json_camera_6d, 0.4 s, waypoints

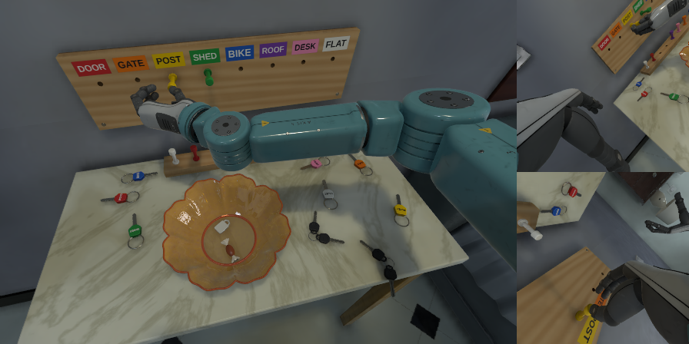R -187 -158 490, -22 -73 65, -97 18 -14, 22, tips 16 30 123, 24 67 125, 7 66 125. L -467 39 316, 0 66 75, 7 75 -66, 96, tips 15 12 123, 21 -106 124, 4 -106 125. Base. Head -13 49. Camera 505, 0 -66 -75
{"right": {"position": [-0.187, -0.158, 0.490], "rotation": [0.012, 0.661, 0.750, -0.975, 0.175, -0.139], "gripper": 0.022, "thumb": [0.016, 0.030, 0.123], "index": [0.024, 0.067, 0.125], "middle": [0.007, 0.066, 0.125]}, "left": {"position": [-0.467, 0.039, 0.316], "rotation": [0.998, -0.049, 0.048, 0.069, 0.748, -0.660], "gripper": 0.096, "thumb": [0.015, 0.012, 0.123], "index": [0.021, -0.106, 0.124], "middle": [0.004, -0.106, 0.125]}, "base": [0.000, 0.000, 0.000], "head": [-0.219, 0.854]}

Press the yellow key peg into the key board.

{"right": {"position": [-0.186, -0.168, 0.498], "rotation": [0.004, 0.648, 0.762, -0.974, 0.174, -0.143], "gripper": 0.027, "thumb": [0.014, 0.025, 0.125], "index": [0.024, 0.067, 0.125], "middle": [0.007, 0.067, 0.125]}, "left": {"position": [-0.467, 0.037, 0.318], "rotation": [0.998, -0.050, 0.047, 0.069, 0.746, -0.662], "gripper": 0.096, "thumb": [0.015, 0.012, 0.123], "index": [0.021, -0.106, 0.124], "middle": [0.004, -0.106, 0.125]}, "base": [0.000, 0.000, 0.000], "head": [-0.219, 0.854]}
